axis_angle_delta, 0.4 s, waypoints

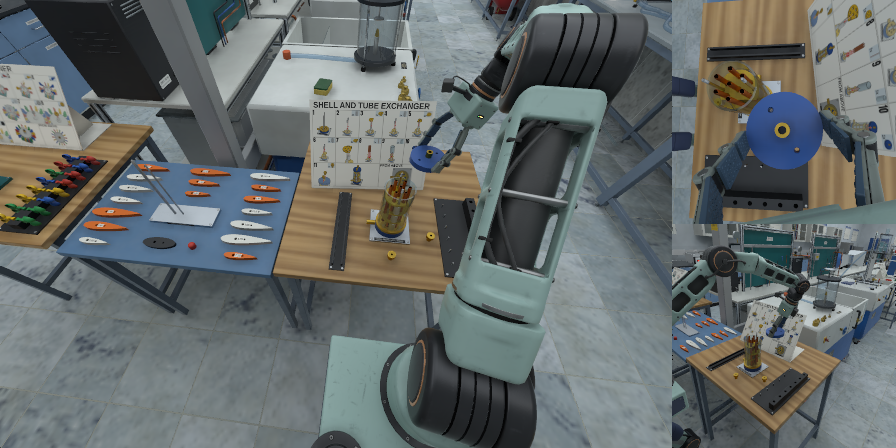R 603 -55 236, -8 37 -93, 97 25 1, 99. Base. Camera -7 143 705, 58 7 -81, 12 -99 0

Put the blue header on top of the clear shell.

position: -6.2 5.2 3.7; rotation: 0.00 0.02 1.00 28.7; gripper: 8.9
